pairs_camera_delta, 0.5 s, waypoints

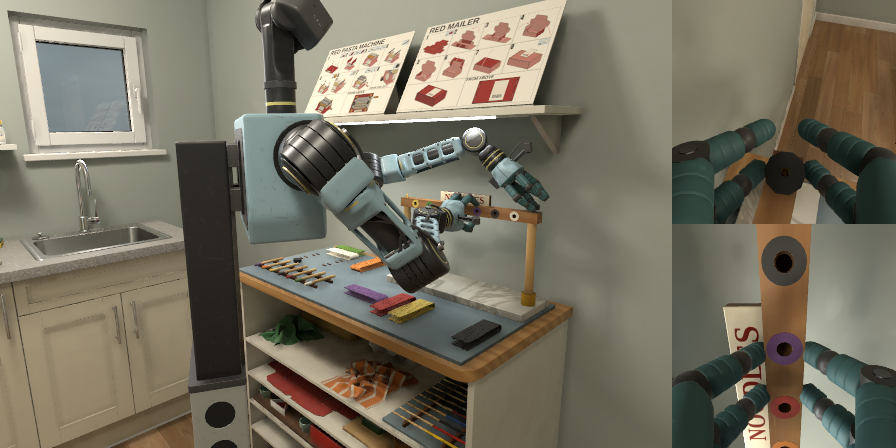R 376 -38 1255, 70 -17 69, 3 98 21, 21, tips 19 -18 131, 19 19 131, -19 19 131, -19 -18 131. L 510 -58 1124, 64 72 -27, -56 18 -81, 15, tips 19 18 129, 19 -14 128, -19 -21 131, -19 23 131. Base. Camera 1368, -2 -98 -20

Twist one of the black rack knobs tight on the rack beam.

R: position x=+2 y=+4 z=-1 rotation rx=-0.4 ry=-0.1 rz=+0.2 grip=-15 thumb thumb_x=+0 thumb_y=+30 thumb_z=-15 index index_x=+0 index_y=-45 index_z=-32 middle middle_x=+0 middle_y=-45 middle_z=-32 ring ring_x=+0 ring_y=+46 ring_z=-39 | L: position x=+2 y=+0 z=+0 rotation rx=-0.6 ry=-4.3 rz=-1.9 grip=+21 thumb thumb_x=+0 thumb_y=+11 thumb_z=+2 index index_x=+0 index_y=-15 index_z=+3 middle middle_x=+0 middle_y=-7 middle_z=+1 ring ring_x=+0 ring_y=+6 ring_z=+0 | base forward=+0 left=+0 turn_left=+0.0
